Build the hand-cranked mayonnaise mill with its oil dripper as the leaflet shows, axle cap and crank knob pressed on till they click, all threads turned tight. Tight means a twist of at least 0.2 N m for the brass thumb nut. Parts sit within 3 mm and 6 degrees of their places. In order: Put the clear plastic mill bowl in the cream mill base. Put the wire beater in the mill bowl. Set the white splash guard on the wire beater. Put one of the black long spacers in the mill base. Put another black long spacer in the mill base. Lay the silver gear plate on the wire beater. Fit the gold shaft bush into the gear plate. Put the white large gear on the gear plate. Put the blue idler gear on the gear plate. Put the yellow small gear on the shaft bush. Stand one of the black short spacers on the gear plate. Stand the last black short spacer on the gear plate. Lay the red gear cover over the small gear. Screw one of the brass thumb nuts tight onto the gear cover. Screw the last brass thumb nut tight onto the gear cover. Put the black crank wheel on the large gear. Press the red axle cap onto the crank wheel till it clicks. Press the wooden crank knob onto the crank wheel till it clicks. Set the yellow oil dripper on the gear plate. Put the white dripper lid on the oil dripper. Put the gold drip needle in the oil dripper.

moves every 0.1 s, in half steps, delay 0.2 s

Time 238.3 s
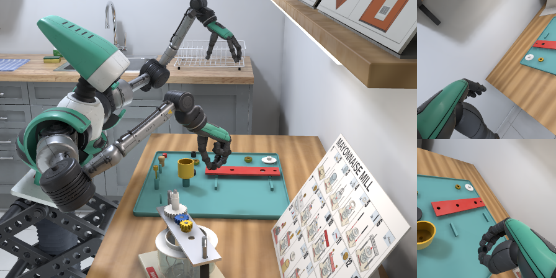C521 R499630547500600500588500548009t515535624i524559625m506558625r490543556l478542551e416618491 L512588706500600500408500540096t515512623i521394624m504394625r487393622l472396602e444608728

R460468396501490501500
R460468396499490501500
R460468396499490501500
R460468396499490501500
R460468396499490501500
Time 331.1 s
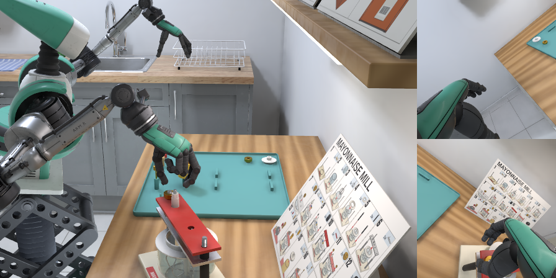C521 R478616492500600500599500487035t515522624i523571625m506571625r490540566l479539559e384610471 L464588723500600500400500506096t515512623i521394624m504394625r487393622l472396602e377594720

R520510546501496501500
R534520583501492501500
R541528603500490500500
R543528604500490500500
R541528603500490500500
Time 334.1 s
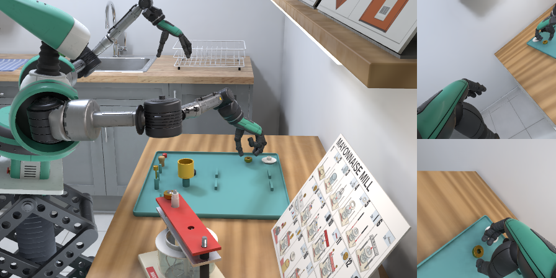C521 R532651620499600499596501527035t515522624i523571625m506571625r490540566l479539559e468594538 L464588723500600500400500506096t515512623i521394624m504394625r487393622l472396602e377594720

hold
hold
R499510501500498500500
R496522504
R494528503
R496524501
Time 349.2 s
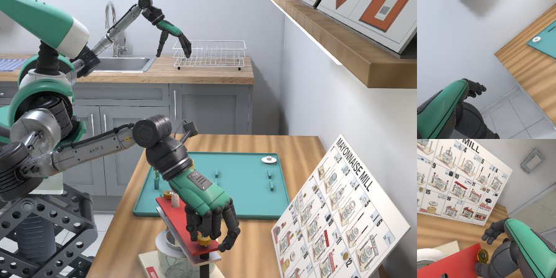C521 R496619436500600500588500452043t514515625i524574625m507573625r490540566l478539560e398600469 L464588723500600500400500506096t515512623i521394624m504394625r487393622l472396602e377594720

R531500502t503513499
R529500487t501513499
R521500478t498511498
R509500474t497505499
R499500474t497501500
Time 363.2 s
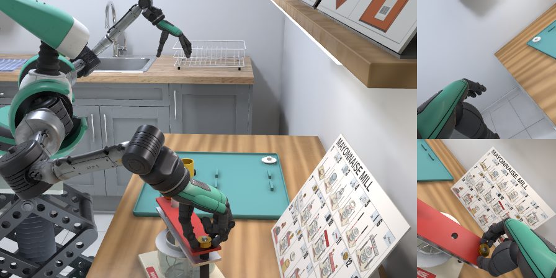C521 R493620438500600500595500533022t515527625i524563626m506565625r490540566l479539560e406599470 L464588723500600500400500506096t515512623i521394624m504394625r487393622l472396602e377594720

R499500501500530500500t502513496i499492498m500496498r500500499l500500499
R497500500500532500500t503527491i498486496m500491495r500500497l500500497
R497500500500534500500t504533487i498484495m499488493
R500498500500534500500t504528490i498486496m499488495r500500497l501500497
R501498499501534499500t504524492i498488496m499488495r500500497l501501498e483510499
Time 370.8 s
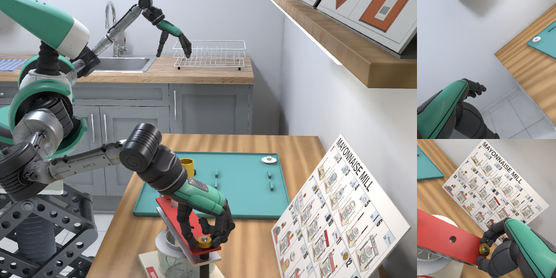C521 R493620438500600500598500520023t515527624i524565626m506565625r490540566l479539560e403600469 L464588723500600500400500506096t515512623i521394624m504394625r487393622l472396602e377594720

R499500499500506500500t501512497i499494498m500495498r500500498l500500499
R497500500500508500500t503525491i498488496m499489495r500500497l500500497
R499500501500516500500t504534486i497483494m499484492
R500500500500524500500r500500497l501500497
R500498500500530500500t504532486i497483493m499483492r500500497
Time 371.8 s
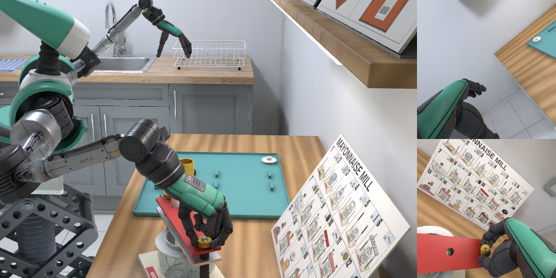C521 R493620438500600501599500488017t513530624i524560625m506563625r490540560l479540554e397601469 L464588723500600500400500506096t515512623i521394624m504394625r487393622l472396602e377594720

R499500496500520500500
Rt510532486m499481491r500501498l500501499
hold
hold
R500498497500512500500t510532486r499501499l500501499
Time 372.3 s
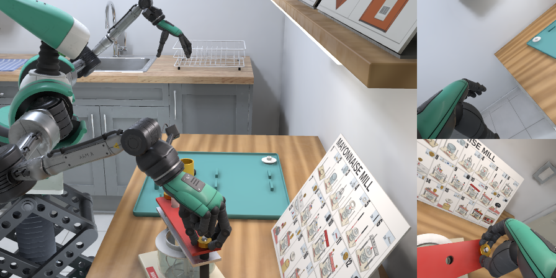C521 R493620438500600500596500471015t511531623i525559625m505563625r490541557l478541552e395601469 L464588723500600500400500506096t515512623i521394624m504394625r487393622l472396602e377594720

R500498497500524500500
R500500497500530500500t511532486i495486494r500501499
R500500497500530500500e500502500
R499500496500530500500
R499500496500530500500t514532486
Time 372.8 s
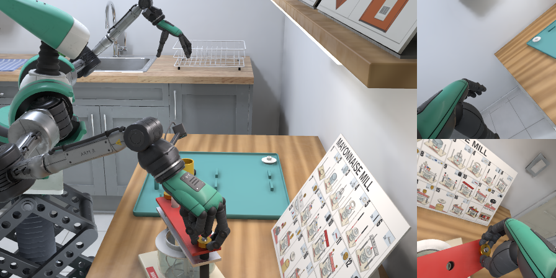C521 R493620438500600500590500457015t510531623i525559625m505563625r490543556l478542551e394601469 L464588723500600500400500506096t515512623i521394624m504394625r487393622l472396602e377594720

R497500494500520503500
hold
R497500494500504500500t517532486
hold
Rt518533485
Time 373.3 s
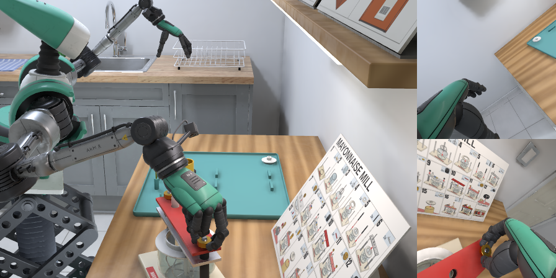C521 R493620438500600500583500444015t508531623i524558624m505564625r490543556l478542551e395600469 L464588723500600500400500506096t515512623i521394624m504394625r487393622l472396602e377594720

Rt514525491i497490496m500485493
Rt505509498i499496499m500495498
Rt500499500i500501500m500501500
Rt500499500
Rt501498500i500502500m500501500
Rt501498500i499502500m500502500
Rt502495500i500506500m500505500r500499502l500499501
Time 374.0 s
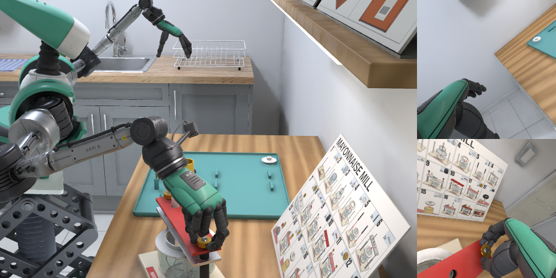C521 R493620438501600500583500444019t507529623i525560625m505566626r490543556l478542551e394600469 L464588723500600500400500506096t515512623i521394624m504394625r487393622l472396602e377594720

Rt504492501i500510500m501506500r500497503
Rt506492501i499510500m501504500r500498506l501498505
Rt507494501i499505500r500499504l501499503
Rt506496501i499500500m501500500l501499506
R500500500t504498501r500501504l500499504
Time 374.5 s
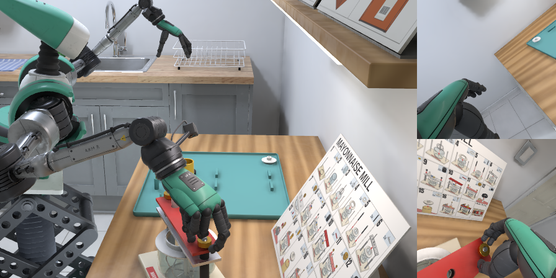C521 R493620437500600500582500443036t513521624i524572625m506572626r490540560l478540554e394600469 L464588723500600500400500506096t515512623i521394624m504394625r487393622l472396602e377594720

Rl500499504
Rt502500500
Rt501501500r500500502
R500498500t500498500i500504500m500504500
R500482500t500491500i500509500m500509500r500499501
R500466506t499486499i500514500m500514499
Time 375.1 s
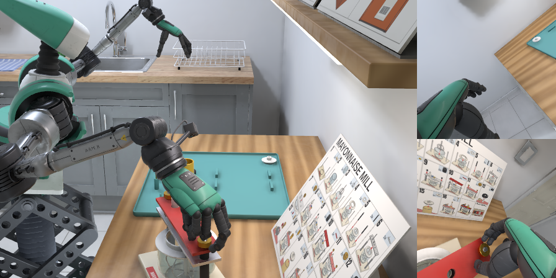C521 R493620438500600500582500443038t517519625i524571625m506572626r490541565l478539559e395600469 L464588723500600500400500506096t515512623i521394624m504394625r487393622l472396602e377594720

R497460532t498489500i500512500m500512500
R494464565500502500500t498494500
R491474592i500503500
R492480604501502501500e500504500
R491486610501504501500e506504500
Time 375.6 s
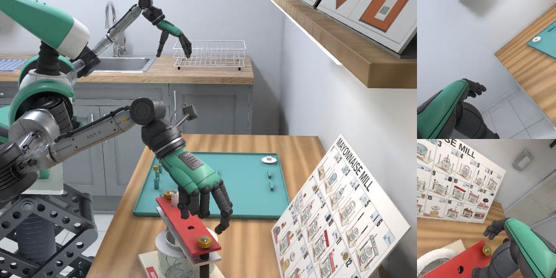C521 R492613446501600500582499442067t516506625i524587625m506587625r490540566l478539559e395600469 L464588723500600500400500506096t515512623i521394624m504394625r487393622l472396602e377594720

R493488611e514500501
R491500613501502501500
R490510611501502501500
R490518611501502501500
R490522611501502501500
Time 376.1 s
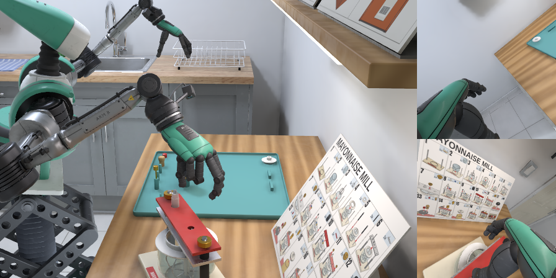C521 R490610474501600500580499440067t515505625i524588625m506587626r490540566l479539559e396600469 L464588723500600500400500506096t515512623i521394624m504394625r487393622l472396602e377594720

R490524611501502501500
R491524610501504501500
R491522610
R491522610501502501500
R491522610501502501500
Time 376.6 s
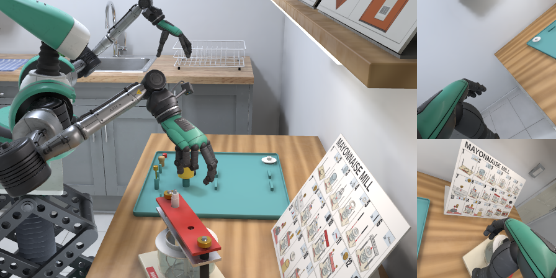C521 R488615499501600499578499438067t515505625i524588625m506587626r490540566l479539559e402597469 L464588723500600500400500506096t515512623i521394624m504394625r487393622l472396602e377594720

R490522609
R490522609501502501500
R490522609501504501500e596488538
R491522610e599482548
R491522610501502501500e596478559
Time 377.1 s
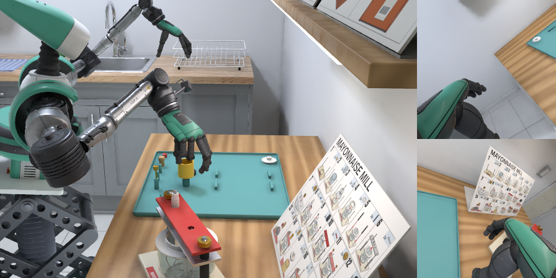C521 R485622530500600500577499436067t515505625i524588625m506587626r490540566l479539559e421595474 L464588723500600500400500506096t515512623i521394624m504394625r487393622l472396602e377594720

R490522609501502501500e591470569
R491520607501504501500e585464577
R491520607e579460588
R490522609501502501500e571462594
R488522610503502500500e561450601
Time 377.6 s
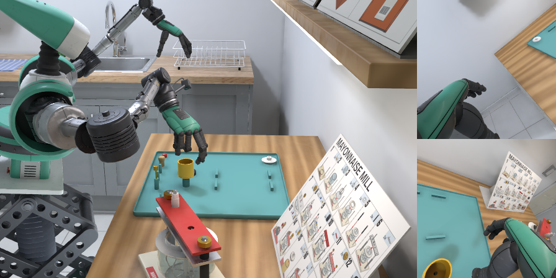C521 R484627556500600500575500434067t515505625i524588625m506587626r490540566l479539559e445588490 L464588723500600500400500506096t515512623i521394624m504394625r487393622l472396602e377594720

R490524609501504499500e545438607
R490528606e534436612
R492534599501502501500e521442610
R494546578501502501500e513460593
R493562552e515496570
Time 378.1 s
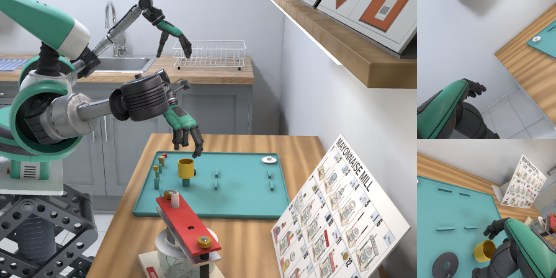C521 R481634586500600499573499432067t515505625i524588625m506587626r490540566l479539559e460575517 L464588723500600500400500506096t515512623i521394624m504394625r487393622l472396602e377595720

R494556532e515518543
R497542521e511520525
R501522510e505510512
hold
hold
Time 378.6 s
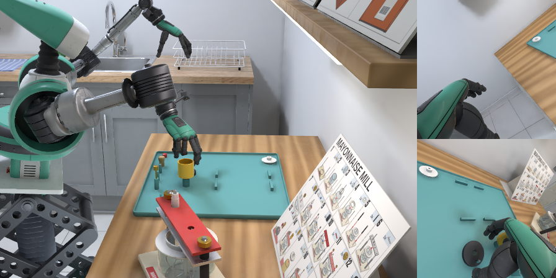C521 R480646597500600500572500431067t515505625i524588625m506587626r490540566l479539559e463573534 L464588723500600500400500506096t515512623i521394624m504394625r487393622l472396602e377594720

hold
R501510499
R504524499
R504534499
R501536499
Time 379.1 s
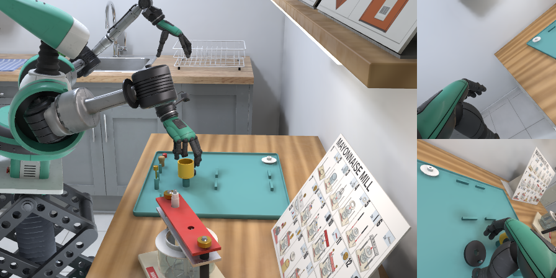C521 R480648597500600500573500431067t515505625i524588625m506587626r490540566l479539559e464573534 L464588723500600500400500506096t515512623i521394624m504394625r487393622l472396602e377594720

R500532500
R499524501
R500512500
R499506499
R499502499
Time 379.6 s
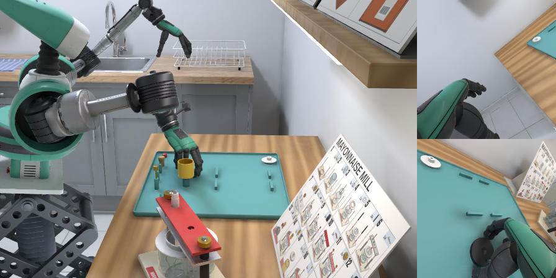C521 R481656597500600500573500431067t515505625i524588625m506587625r490540566l479539559e465577536 L464588723500600500400500506096t515512623i521394624m504394625r487393622l472396602e377594720

Rm500501500
Rt500502500i500497500m500497500
Rt500504500i500495500m500495500
Rt500504500i500495500
R500502500t500504500i500495500m500495500
Rt500504500i500495500m500495500
Rt500504500i500495500m500495500
Rt500504500i500495500m500495500
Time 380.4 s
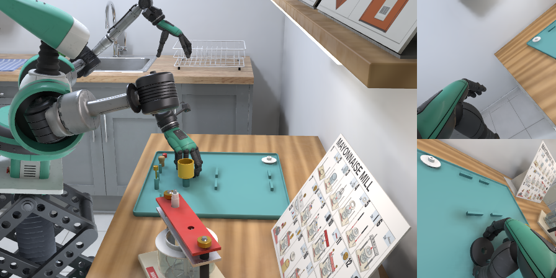C521 R481656597500600500573500431060t515509625i524583625m507584625r490540566l479539559e465578536 L464588723500600500400500506096t515512623i521394624m504394625r487393622l472396602e377594720

Rt500499500i500501500m500495500
Rt500503500i500499500m500499500
Rt500510499i500496499m500498499r500500498l500500498
Rt501516498i499493499m500495499r500500497l501500497
R499502499
Rt501515498i499491499m500492499r500500497l501501497
Rr500500497
Rl500500498
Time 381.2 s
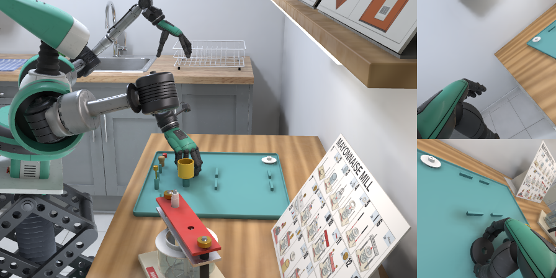C521 R481656597500600500573500431052t515513624i524579625m507580625r490540563l479539557e465578536 L464588723500600500400500506096t515512623i521394624m504394625r487393622l472396602e377594720

Rr500500497l500500498
hold
R499498499r500501497l500501498
R499482499
R500462500
R500442497r499501499l500501499e488466487
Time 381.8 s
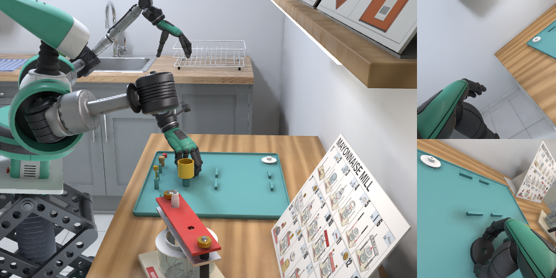C521 R481656597500600500573500431052t515513624i524579625m507579625r491540559l479540553e465578536 L464588723500600500400500506096t515512623i521394624m504394625r487393622l472396602e377594720

R500430492500496500500
R504420478500488500500
R509418459500482500500r500501499l500501499
R516428434500470500500
R519444413500458500500
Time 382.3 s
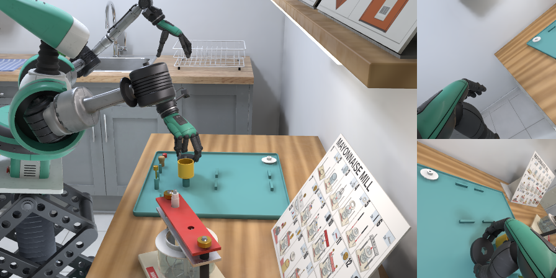C521 R481642595500600500575500434052t515512624i524579625m507579625r490541557l478541552e462571530 L464588723500600500400500506096t515512623i521394624m504394625r487393622l472396602e377594720

R518460398500450500500
R516468389500448500500e413544347
R515472387499446499500e396562354
R512472387499446499500
R512470387499446499500
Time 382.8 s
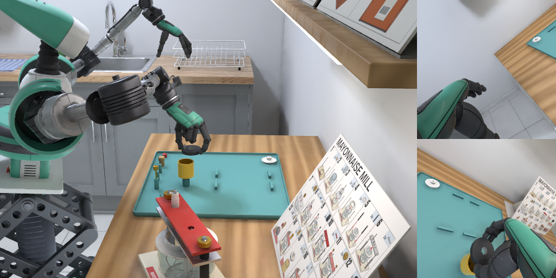C521 R486628573499600500594501465052t515512624i524579625m507579625r490542556l478542551e448573497 L464588723500600500400500506096t515512623i521394624m504394625r487393622l472396602e377594720

R508472386499446499500
R505472386499446499500
R502472385499446499500
R499472385499446499500e419578484
R495472384499446501500e441562494
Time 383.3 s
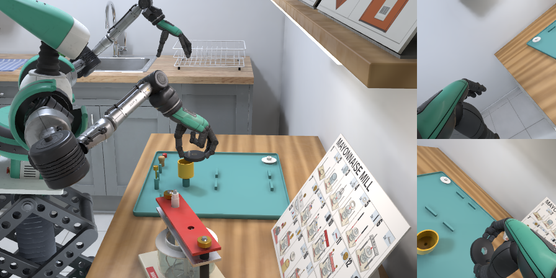C521 R488622547500600500600500507052t515512624i524579625m507579625r490542556l478542551e418598473 L464588723500600500400500506096t515512623i521394624m504394625r487393622l472396602e377594720

R493472385499444501500e462542499
R489472386497444500500e477528502
R486474386497446500500e490510501
R482474387497446500500e499492499
R481474388499446501500e507478496
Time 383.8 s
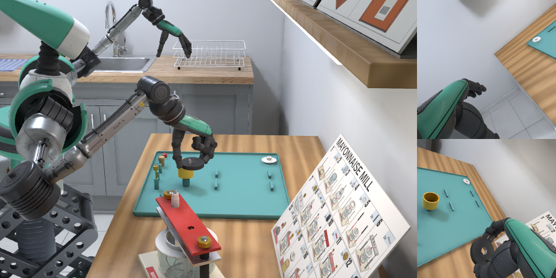C521 R486614515499600500582500557052t515512624i524579625m507579625r490542556l478542551e404612471 L464588723500600500400500506096t515512623i521394624m504394625r487393622l472396602e377594720

R479474390499446501500e514464495
R477482397497450503500
R478490410496456501500
R482498432496466501500
R488504454496476501500
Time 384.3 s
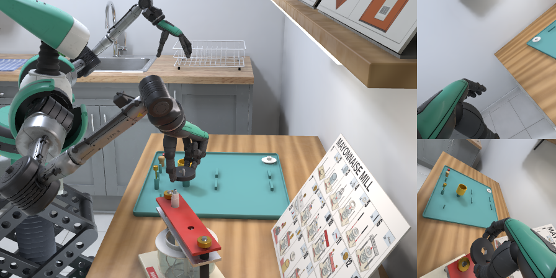C521 R481608487500600501548499588052t515512624i524579625m507579625r490542556l478542551e405608470 L464588723500600500400500506096t515512623i521394624m504394625r487393622l472396602e377594720

R494504476497486503500
hold
R500500500499500501500
hold
hold
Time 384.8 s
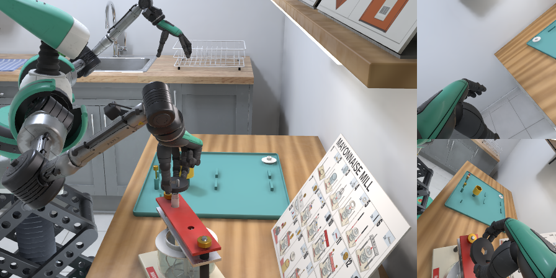C521 R478609476499600500530500595052t515512624i524579625m507579625r490542556l478542551e408605470 L464588723500600500400500506096t515512623i521394624m504394625r487393622l472396602e377594720

R500508503
R500514503500498497500
R500518503
R499516501
R499512501501500499500
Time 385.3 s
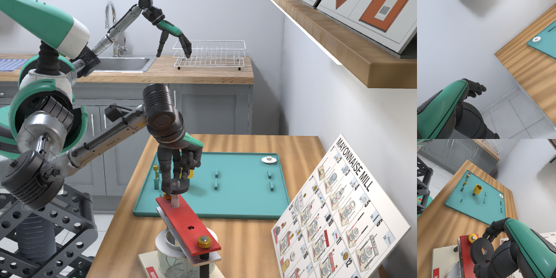C521 R478610476499600499531501595052t515512624i524579625m507579625r490542556l478542551e407605470 L464588723500600500400500506096t515512623i521394624m504394625r487393622l472396602e377594720

R500508500
hold
R501502499
R503502500501494501500
R501502501501486501500
